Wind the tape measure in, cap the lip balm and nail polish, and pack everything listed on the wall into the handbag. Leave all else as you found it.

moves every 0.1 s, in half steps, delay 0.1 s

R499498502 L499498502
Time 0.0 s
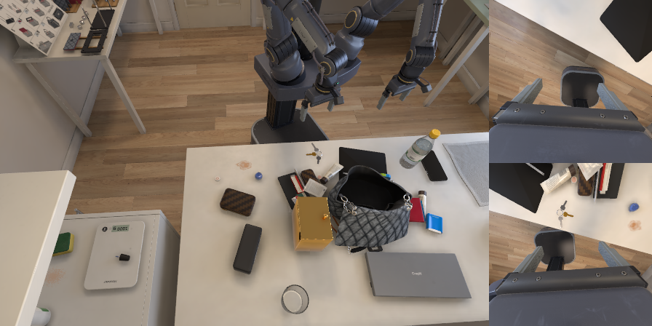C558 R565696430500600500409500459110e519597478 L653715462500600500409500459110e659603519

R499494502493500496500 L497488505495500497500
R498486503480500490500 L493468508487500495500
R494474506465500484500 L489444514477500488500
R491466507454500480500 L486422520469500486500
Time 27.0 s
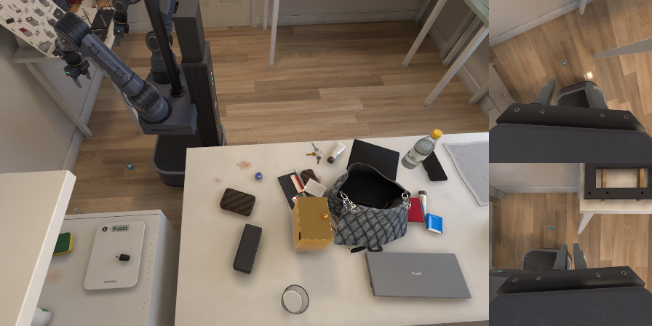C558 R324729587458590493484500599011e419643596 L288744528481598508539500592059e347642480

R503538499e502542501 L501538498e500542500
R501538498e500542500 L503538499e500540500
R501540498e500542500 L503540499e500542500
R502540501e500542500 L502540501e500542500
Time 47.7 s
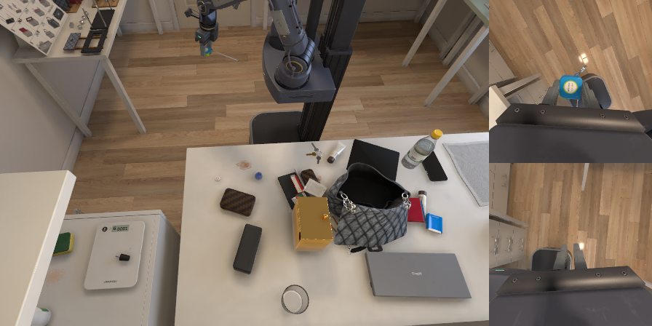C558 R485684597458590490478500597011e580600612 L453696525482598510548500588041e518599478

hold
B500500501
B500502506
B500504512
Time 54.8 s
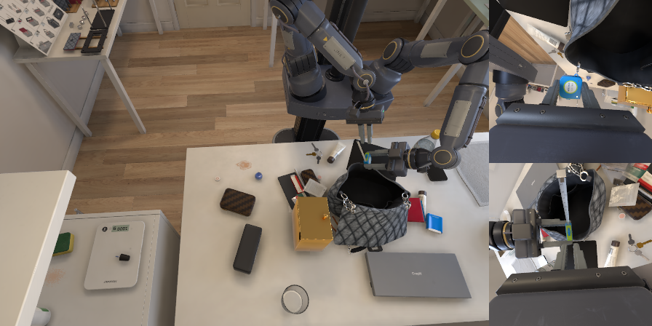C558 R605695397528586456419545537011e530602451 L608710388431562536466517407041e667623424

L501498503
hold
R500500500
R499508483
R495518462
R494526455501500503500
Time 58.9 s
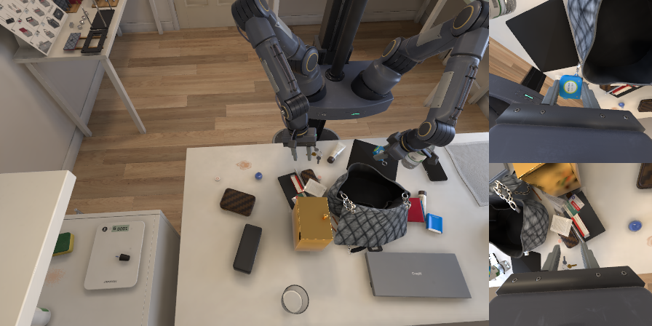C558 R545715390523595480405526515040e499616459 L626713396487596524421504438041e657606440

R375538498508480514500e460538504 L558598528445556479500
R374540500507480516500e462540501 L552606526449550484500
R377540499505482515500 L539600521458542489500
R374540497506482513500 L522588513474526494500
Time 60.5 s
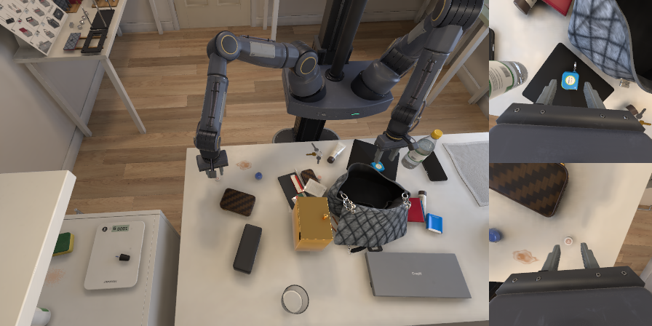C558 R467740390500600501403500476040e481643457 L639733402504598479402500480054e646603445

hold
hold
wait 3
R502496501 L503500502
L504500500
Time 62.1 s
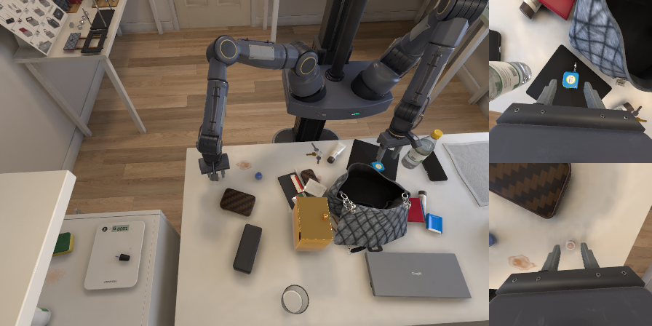C558 R468748390500600500403500477040e480647455 L639731402504598479402500480054e647603446

R502512501
hold
R501498503
hold
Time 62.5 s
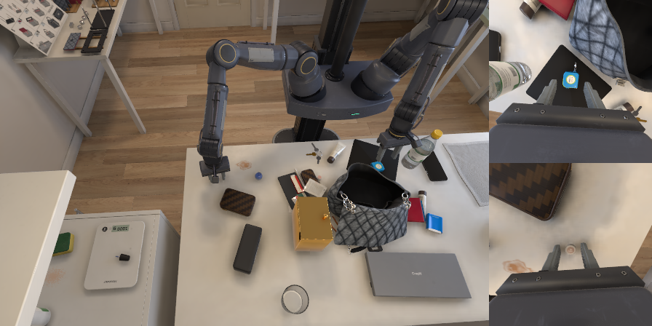C558 R469751390500600500403500477026e479649454 L639731402504598479402500480054e647603446

hold
hold
hold
R502470501
R508442502500498500500
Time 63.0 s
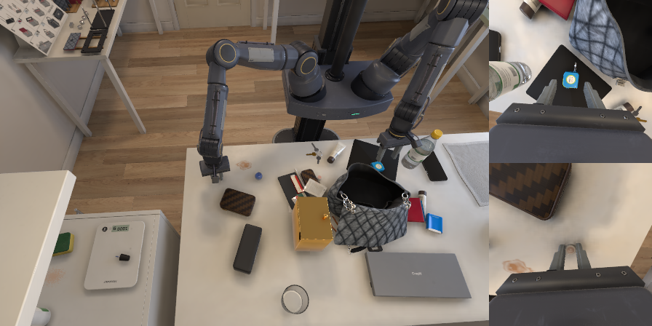C558 R468751390500600500403500477021e480647455 L639731402504598479402500480054e647603446

R536428503499486502500e513452517
R570434504500472500500e517452515
R603456503500458500500e519458504
R622482503500448500500e518474490
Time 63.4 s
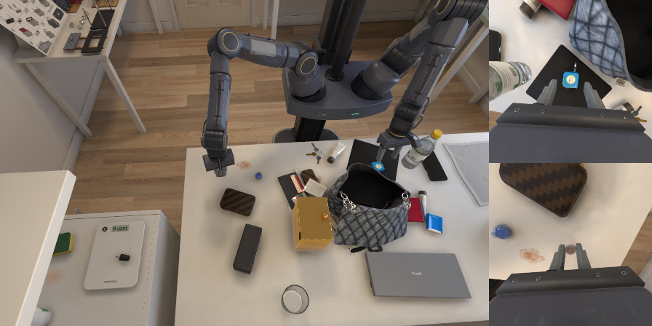C558 R478737390500600500407500464021e483637458 L639731402504598479402500480054e647603446

R632498504500444500500
R631500506500444500500
R630500505500444500500
R630500505500444500500e520504458
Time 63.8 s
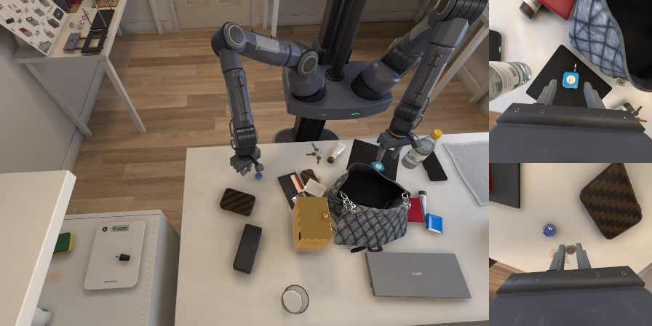C558 R505737391499600499429499430021e488634452 L639731402504598479402500480054e647603445

R630500505501446498500e521510452
R631498506501446498500e527512446
R630500505500446500500e534516439
R631500503500444500500e540520433
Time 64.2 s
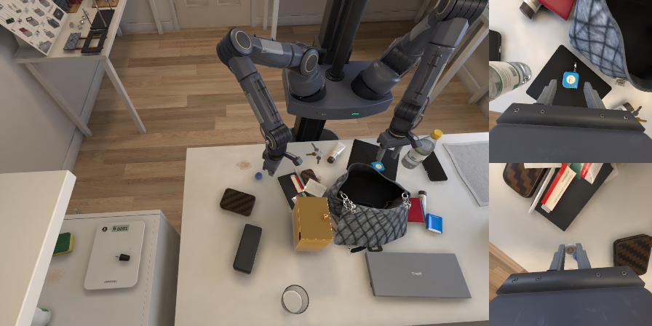C558 R532737391500600500462500407021e493636441 L639731402504598479402500480054e647603445

R631500503500444500500e546522430
R630500505500446500500e554524430
R625500505500448500500e563526430
R618500505500450500500e564526436
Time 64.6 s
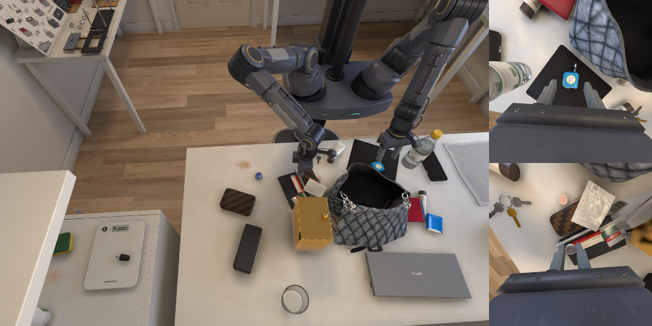C558 R559738391499600500502500400021e504640426 L639731402504598479402500480054e647603446

R597500505500458500500
R567498505498472499500
R535498504498486499500
hold
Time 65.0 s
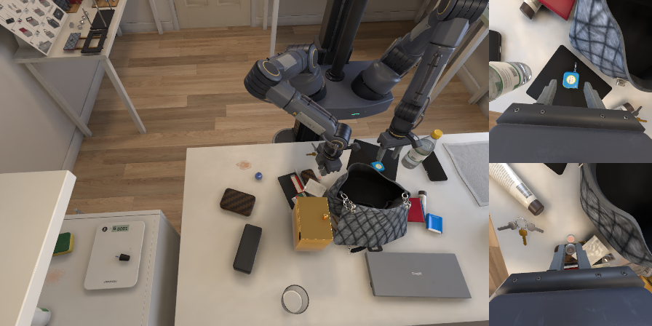C558 R577738391499600499528500404021e514643418 L640731402504598479402500480054e647603446

R500500500501500498500
hold
hold
R501498503
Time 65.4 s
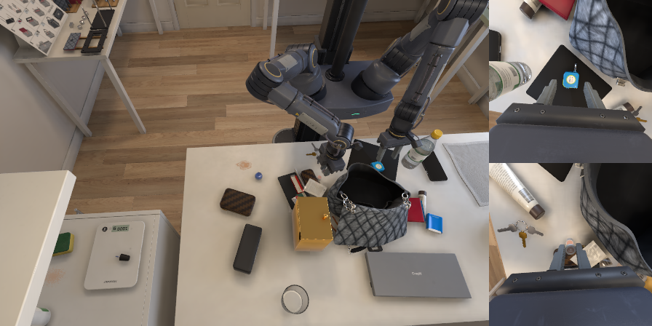C558 R578738391500600500529500404021e513644418 L640731402504598479402500480054e647603446

hold
hold
hold
R499500502
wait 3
R496516502
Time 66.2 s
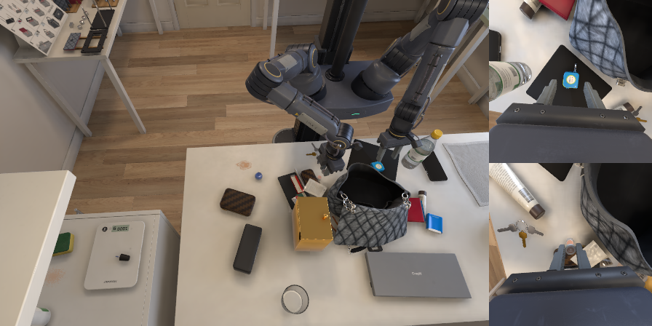C558 R578738391500600500529500404021e513644418 L640731402504598479402500480054e647603446

R492534502
R490540501
R491536499
R495528501e498524492
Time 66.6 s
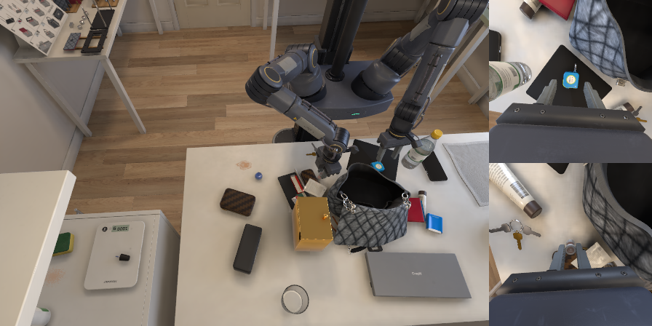C558 R576746391500600500529500404021e513648417 L639731402504598479402500480054e647603446

R497520501
R499514502
R499510502
R501504503
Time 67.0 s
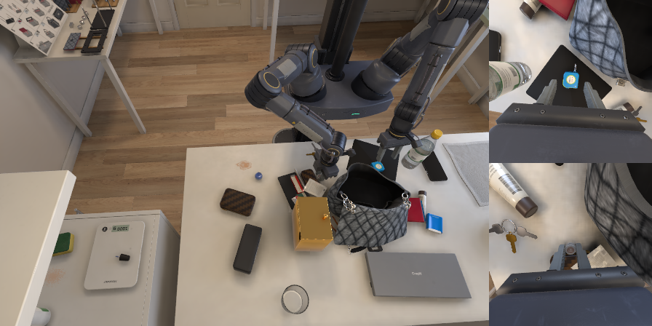C558 R575749391500600500529500404021e513650416 L639731402504598479402500480054e647603445

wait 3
R502502501
R502504501
R502506501
hold
hold
R515504509
R529502517
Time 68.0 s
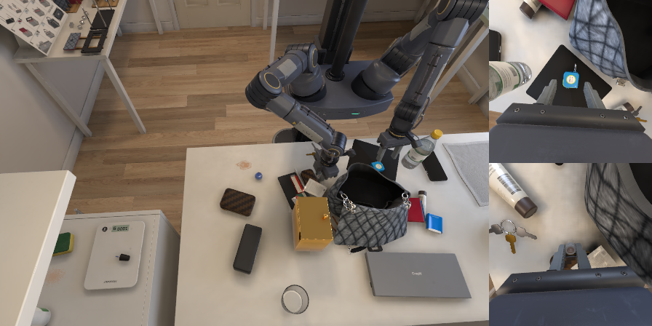C558 R576749391500600500528500404021e514650415 L639731402504598479402500480054e647603445

R529504517502506501500
R517504510502514501500
R508504507500534500500
R504506505500556500500e507502497
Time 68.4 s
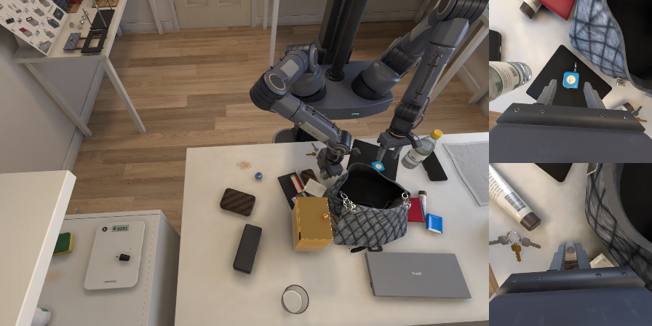C558 R580749393499600500522500402021e517650413 L640731402504598479402500480054e647603445

R501506503500578500500
R502506501500590500500e505498499
R500506500500600500500
R500506500500602500500e508494498
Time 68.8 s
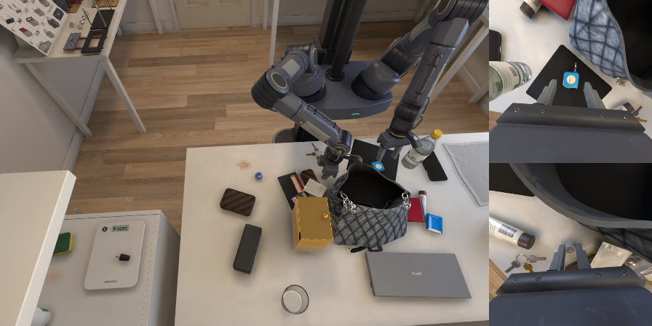C558 R580749393499600500465500406021e518648414 L640731402504598479402500480054e647603446

R499506502500602500500
R499506502500600500500
R499506502500604500500e510490499
R499506502499602502500
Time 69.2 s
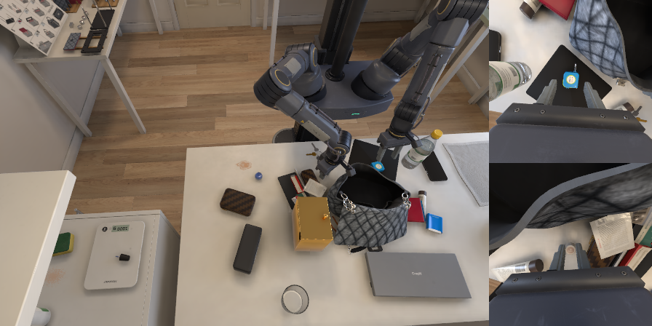C558 R580749393500600500412500453021e520645414 L640731402504598479402500480054e647603445

R499506502500602500500e510492499
R499506502500602500500
R498506503500602500500e512490500
R498506503500600500500
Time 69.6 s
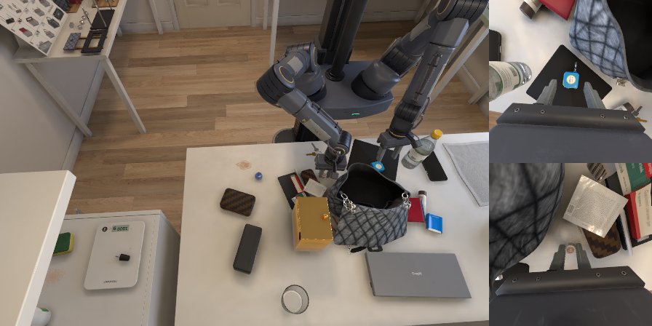C558 R580749393500600500403500524021e523642414 L640731402504598479402500480054e647603445

R498506503500594500500
R498504503499584502500e512488500
R498504503499564502500
R498504503500544500500
